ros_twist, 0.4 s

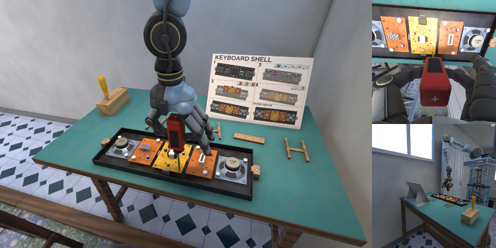R 423 -181 173, 1 -1 -100, 22 -98 1, 35, tips 0 -31 156, 30 95 176, 0 28 159, -30 95 176. Base. Camera 87 -413 523, 69 41 -60, 48 -88 -4

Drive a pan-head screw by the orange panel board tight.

twist: {linear: {x: 0.001, y: 0.002, z: -0.001}, angular: {x: 0.00, y: 0.00, z: 0.00}}
gripper: {position: 0.020}
thumb: {thumb_x: 0.000, thumb_y: 0.000, thumb_z: 0.000}
index: {index_x: 0.000, index_y: 0.000, index_z: 0.000}
middle: {middle_x: 0.000, middle_y: 0.000, middle_z: 0.000}
ring: {ring_x: 0.000, ring_y: 0.000, ring_z: 0.000}
cmd_vel: {linear: {x: 0.000, y: 0.000}, angular: {z: 0.000}}
